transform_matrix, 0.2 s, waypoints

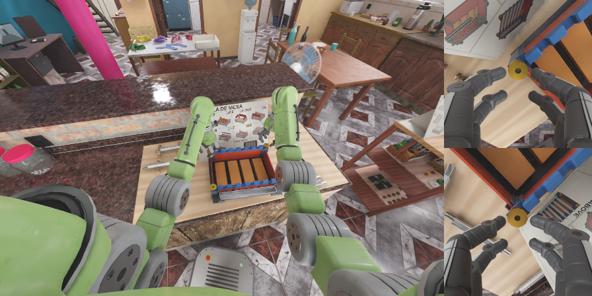R 655 -138 1087, 0 0 -100, 45 90 0, 32, tips 18 -23 147, 18 24 146, -18 24 147, -18 -23 147. L 535 160 1087, 0 0 -100, -45 -89 0, 32, tips 18 24 147, 18 -24 147, -18 -23 147, -18 24 147. Base. Camera 110 13 1663, 62 11 -78, 17 -99 0
right matrix: -0.895 0.446 -0.001 0.655 0.446 0.895 -0.004 -0.138 0.000 -0.004 -1.000 1.087; gripper: 0.032; thumb: 0.018 -0.023 0.147; index: 0.018 0.024 0.146; middle: -0.018 0.024 0.147; ring: -0.018 -0.023 0.147
left matrix: 0.891 -0.454 -0.001 0.535 -0.454 -0.891 0.002 0.160 -0.002 -0.002 -1.000 1.087; gripper: 0.032; thumb: 0.018 0.024 0.147; index: 0.018 -0.024 0.147; middle: -0.018 -0.023 0.147; ring: -0.018 0.024 0.147
base: 0.000 0.000 0.000

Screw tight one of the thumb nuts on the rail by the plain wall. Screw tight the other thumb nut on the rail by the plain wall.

right matrix: -0.894 0.448 -0.001 0.655 0.448 0.894 -0.003 -0.138 0.000 -0.004 -1.000 1.087; gripper: 0.031; thumb: 0.018 -0.024 0.147; index: 0.018 0.024 0.147; ring: -0.018 -0.024 0.147
left matrix: 0.890 -0.456 -0.001 0.535 -0.456 -0.890 0.002 0.160 -0.001 -0.001 -1.000 1.087; index: 0.018 -0.024 0.146; middle: -0.018 -0.023 0.146
